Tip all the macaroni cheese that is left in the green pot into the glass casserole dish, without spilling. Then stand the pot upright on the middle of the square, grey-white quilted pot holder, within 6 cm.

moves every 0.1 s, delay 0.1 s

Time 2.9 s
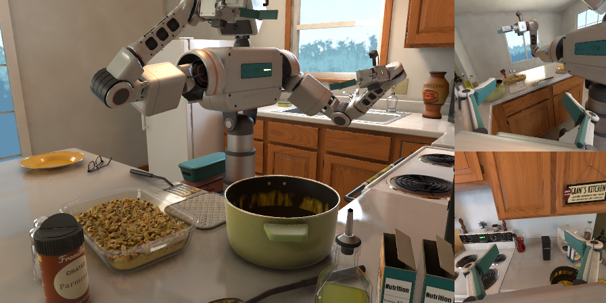C515 R520467503579507439439488421144e411519518 L603521588410507457462536585144e636567678

hold
R501504497501500501500
R503511493503501502497
R507525486507502503500
R511539477511504505493
R514552471514505508500
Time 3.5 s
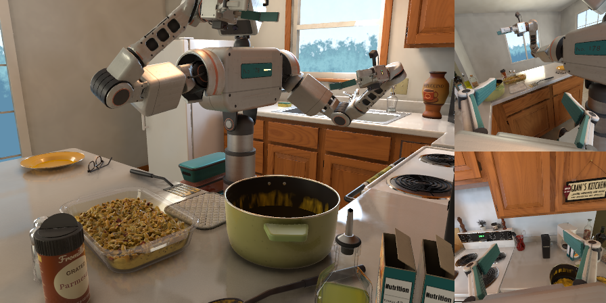C515 R521470501578510438439490421141e411519518 L603521588410507457462536585144e636567678

R516559468515505509491
R516563468516505510500
R516565468516505511486
R516566469516506512500
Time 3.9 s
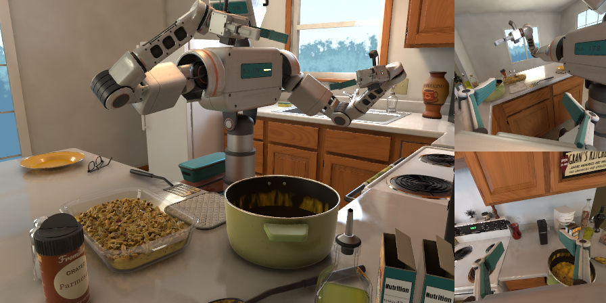C515 R527491489572530437435497424121e411519518 L603521588410507457462536585144e636567678

R516566471515506512481
R516567473514506512500
R515567474514506513477e509441502
R515568475513507514500e519438498
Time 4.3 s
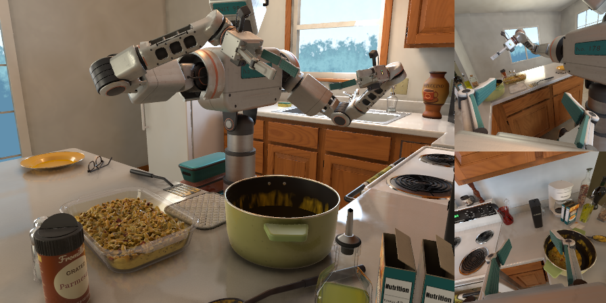C515 R532512480563549440430501428089e411503519 L603521588410507457462536585144e636567678

R515568477512507514482e533440494
R516569478510509514500
R516569479507510514500
R515566479503512515500
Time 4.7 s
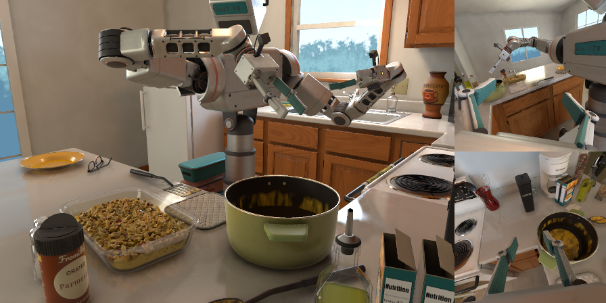C515 R537535472548566442424498435061e424484516 L603521588410507457462536585144e636567678

R515561479499513514500
R514548481496512512500
R511533486495509508500
R507518491495506504500
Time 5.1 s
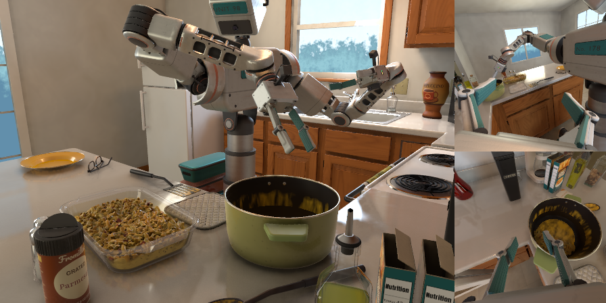C515 R540552465530572437417487446061e442476512 L603521588410507457462536585144e636567678

R503508496497503502500
hold
hold
hold
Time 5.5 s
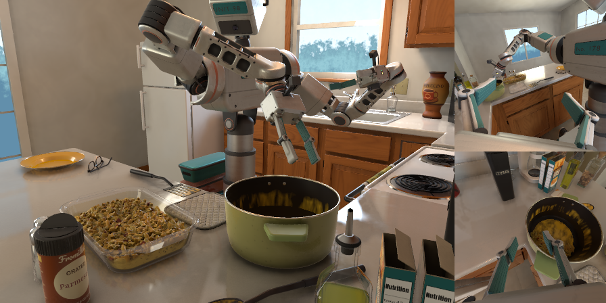C515 R542557463524570433415482450062e451474511 L603521588410507457462536585144e636567678

R501501499
R504508493
R510516486
R517528475
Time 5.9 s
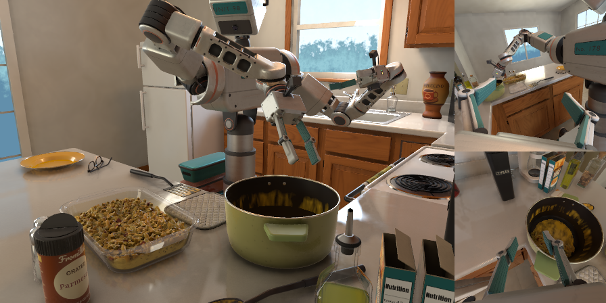C515 R543558462524570433415482451061e453475510 L603521588410507457462536585144e636567678

R521537467
R522540465
R519538467
R515529474
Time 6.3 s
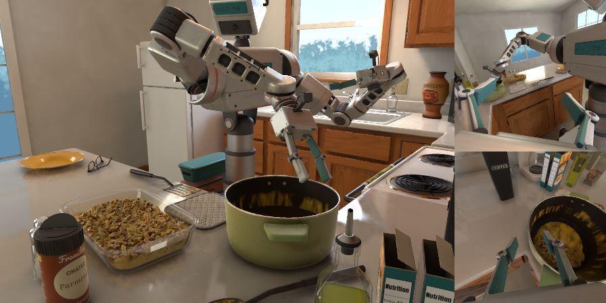C515 R548568453523571433415481451061e460480507 L603521588410507457462536585144e636567678

R509520482500499499460
R506511490500499499460
R503505494500500499460
R502503497499500500461
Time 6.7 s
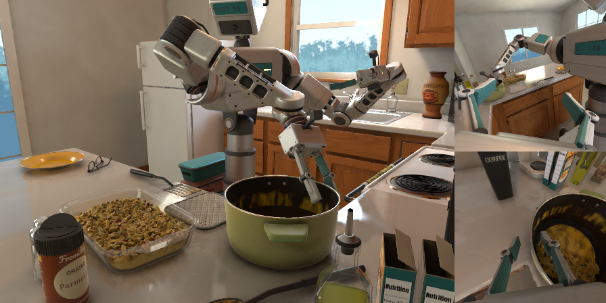C515 R552576446524571433415482450039e466485505 L603521588410507457462536585144e636567678

hold
hold
R501501501
hold
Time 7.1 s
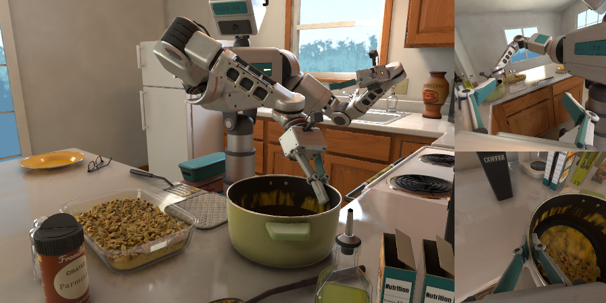C515 R553577445524570433415483451007e467486504 L603521588410507457462536585144e636567678

R500500500
R501496500
R501489500499500502500
R501476500
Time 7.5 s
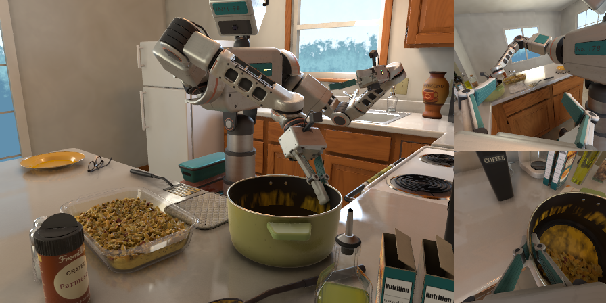C515 R553577445525570434415484450006e466486504 L603521588410507457462536585144e636567678

R501463500499500502500
R500453501500500500500
R498448503502501499500
R496448502504502497500
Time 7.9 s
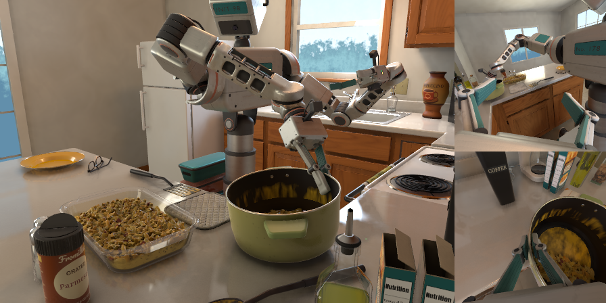C515 R553568445527571435414486450009e463483506 L603521588410507457462536585144e636567678

R495452503505502496500
R494462503503502497500
R495472502502502498500
hold
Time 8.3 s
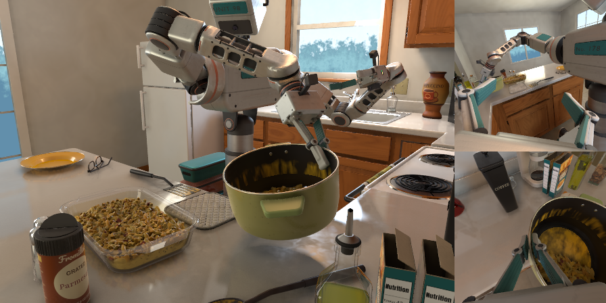C515 R551552446531573439412497452009e454478509 L603521588410507457462536585144e636567678

R498491501
hold
hold
hold
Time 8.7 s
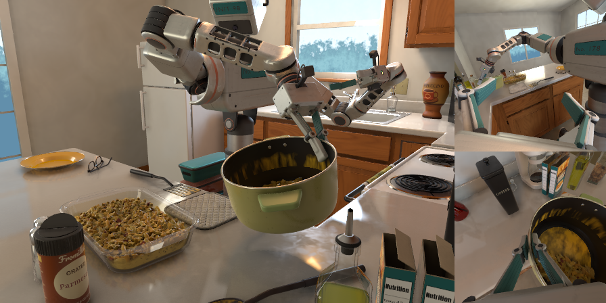C515 R551550446532574440412499453009e452478509 L603521588410507457462536585144e636567678

R500497502498500504500
R500497502498500505500
R498493502499501505500
R496487501500502503500
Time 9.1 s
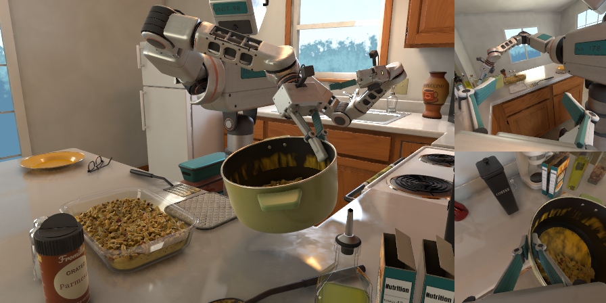C515 R551550446531573440412499453009e453478509 L603521588410507457462536585144e636567678

R490477500503505499500
R481468498507508495500e475504503
R473463496510511492500e467507504
R467464495512513490500e463510505
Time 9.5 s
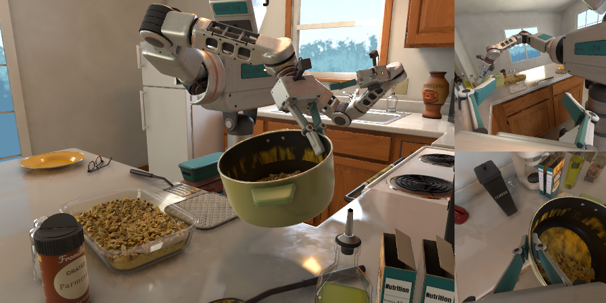C515 R547544445531576443409506459009e447479510 L603521588410507457462536585144e636567678

R464468493512514488500e463509507
R462471493512515487500e463511508
R460474493511516487500e463514509
R459476493510516487500e463518509
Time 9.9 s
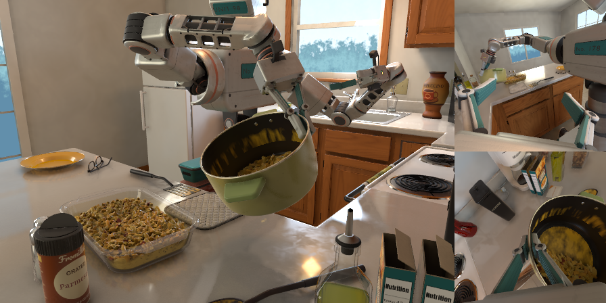C515 R535534443536578449407527476007e434484512 L603521588410507457462536585144e636567678

R459478493510516486500e463523509
R460480493509515485500e464528509
R459481493509515484500e466532509
R458481493508515484500e465539511
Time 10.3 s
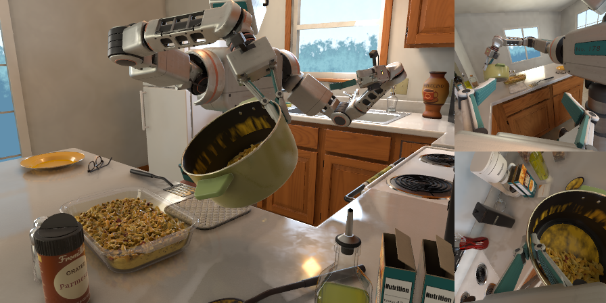C515 R523528440541577451410544494006e424491514 L603521588410507457462536585144e636567678

R455481493508514483500e469546510
R452481493508514482500
R448482493508513481500
R445483493507512480500
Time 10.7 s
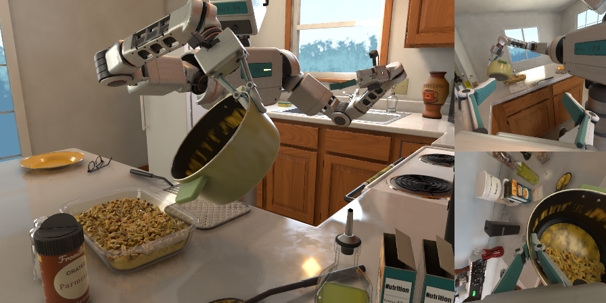C515 R509523438549572450422561512005e413506517 L603521588410507457462536585144e636567678

R443484493507511479500e489571513
R442484493506509478500e495567513
R444484494506507478500e499555512
R447482495506506478500e500543512
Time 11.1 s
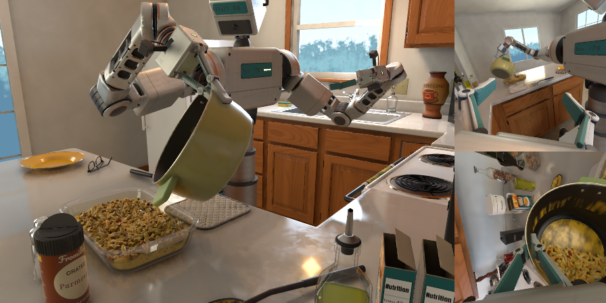C515 R488518434561560447445579526005e409534522 L603521588410507457462536585144e636567678

R454483496505504480500e500530510
R466485497504503485500e500519507
R479489498503501490500e501511504
Re499504502
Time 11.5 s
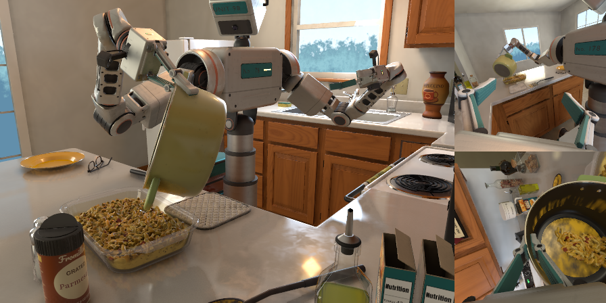C515 R475514433569549447463587531005e409541524 L603521588410507457462536585144e636567678

Re499501501
R499496502e499499501
R499497502502500499500e499499501
R499497502503500498500e499499501
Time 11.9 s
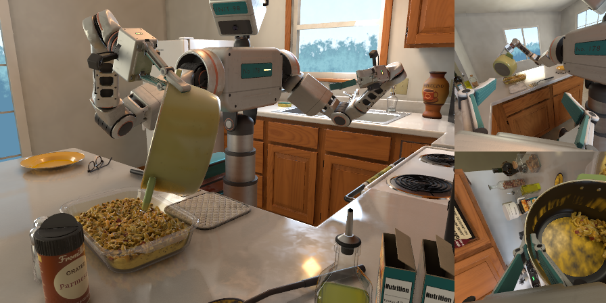C515 R472513432571546447467589532005e410543524 L603521588410507457462536585144e636567678

R500497501e498499502
R500497501503500498500e498497501
Re498498501
hold
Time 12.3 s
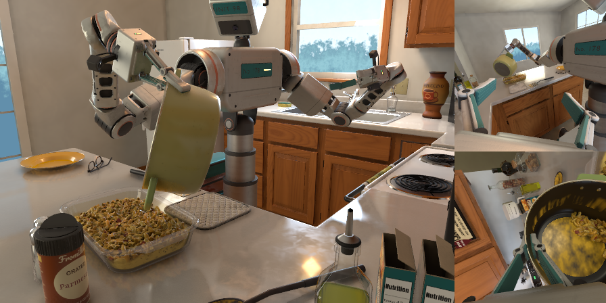C515 R472513432572545447468589533005e409543524 L603521588410507457462536585144e636567678

R500497502502500499500
hold
hold
R495496501502500497500
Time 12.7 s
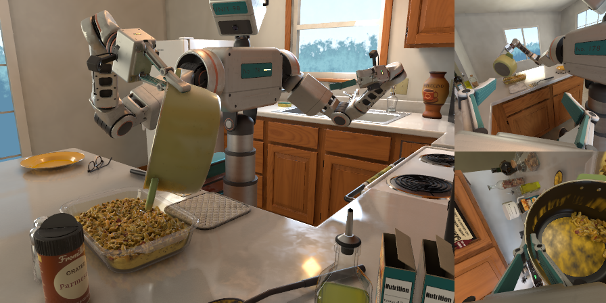C515 R472513432572545448469589534005e409543524 L603521588410507457462536585144e636567678

R489494500503500494500
R480493498505499488500
R472493497506498483500
R468494496508498480500
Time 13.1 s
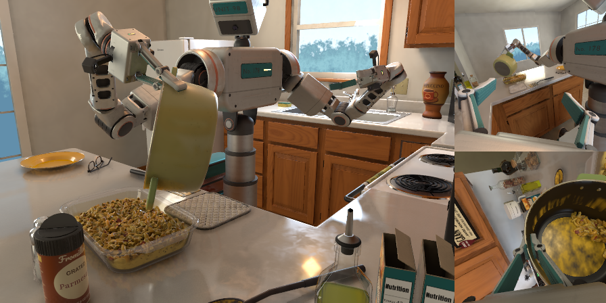C515 R469512432576541450476590536005e410545525 L603521588410507457462536585144e636567678

R466494496509499478500
R467495496510500478500
R467496496510501477500
R466497495509501476500
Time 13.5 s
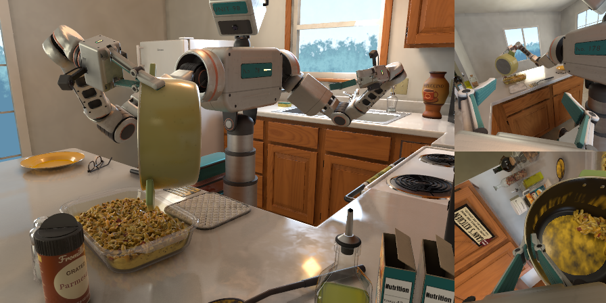C515 R459511430584528453493590542005e411547525 L603521588410507457462536585144e636567678

R466500495508502476500
R465502495508502476500
R466504496508502476500
R466506496508502475500
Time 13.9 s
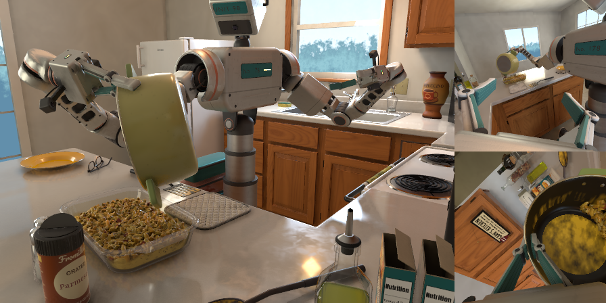C515 R448511428588510454516586549005e413551526 L603521588410507457462536585144e636567678

R466508496508502475500
R465511495508502475500
R465513495508501475500
R465516494507501474500
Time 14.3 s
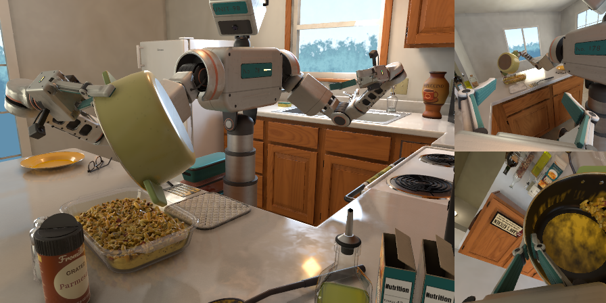C515 R435515427587488452540574554006e415556526 L603521588410507457462536585144e636567678

R465519495507501474500
R465521495507501474500
R465521495507501474500
R467522495507501474500
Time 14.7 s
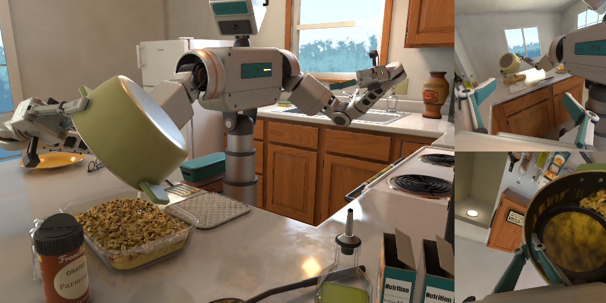C515 R424521425582471451556560557006e416557526 L603521588410507457462536585144e636567678

R470523495506500476500
R476519495505500480500
R483513496504500485500
R491506497504501490500
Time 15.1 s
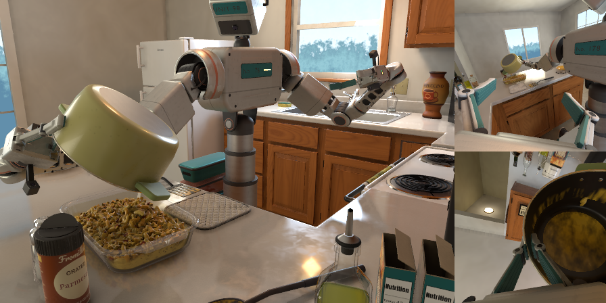C515 R414529424573454450568543559006e416555525 L603521588410507457462536585144e636567678

R496502498
hold
hold
hold
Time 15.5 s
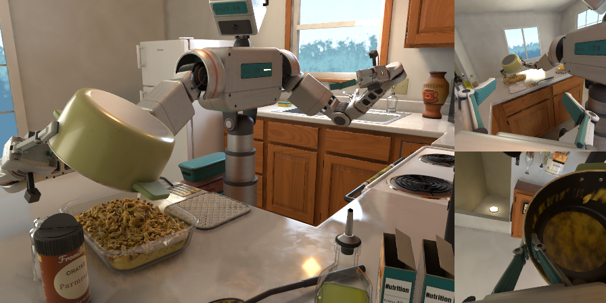C515 R412532424570451448571538559006e417555525 L603521588410507457462536585144e636567678

hold
hold
hold
hold
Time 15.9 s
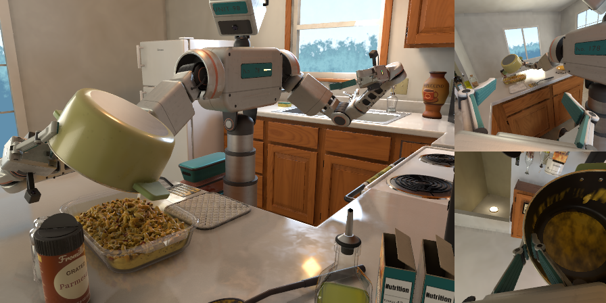C515 R412532424570451448571538559006e417555525 L603521588410507457462536585144e636567678

hold
hold
hold
hold
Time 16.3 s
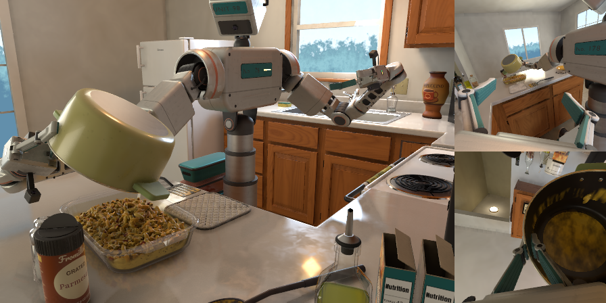C515 R412532424570451448571538559006e417555525 L603521588410507457462536585144e636567678

hold
hold
hold
hold
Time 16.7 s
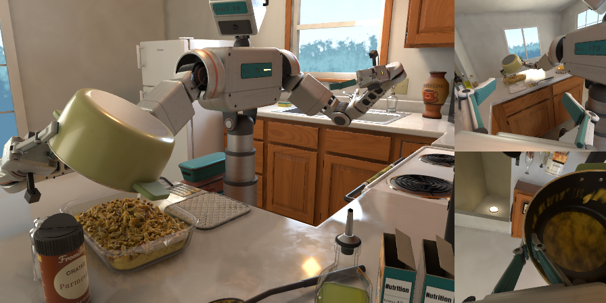C515 R412532424570451448571538559006e417555525 L603521588410507457462536585144e636567678

hold
hold
hold
hold
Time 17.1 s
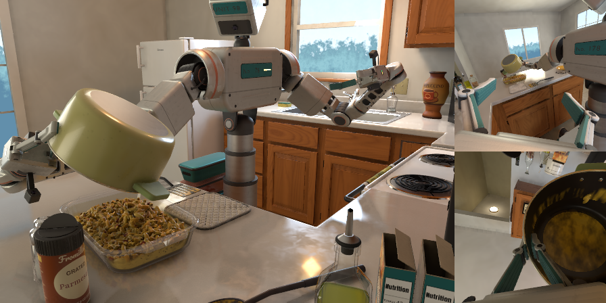C515 R412532424570451448571538559006e417555525 L603521588410507457462536585144e636567678

hold
hold
hold
hold
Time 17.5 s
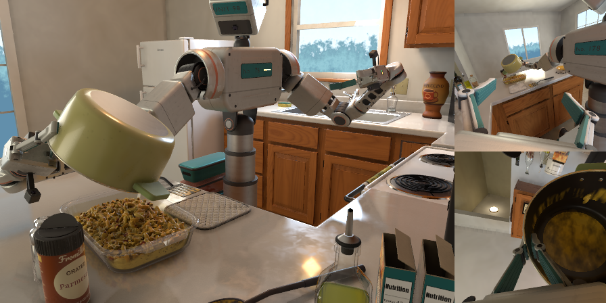C515 R412532424570451448571538559006e417555525 L603521588410507457462536585144e636567678

hold
hold
hold
R496497499502500495500
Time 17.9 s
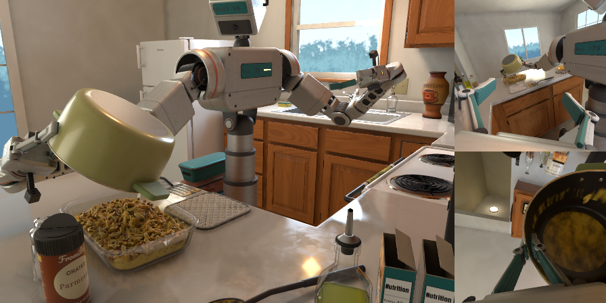C515 R412532424570451448571538559006e417555525 L603521588410507457462536585144e636567678

R492495500501501493500
R486493501500502489500
R481492502499504486500
R478492503498505483500
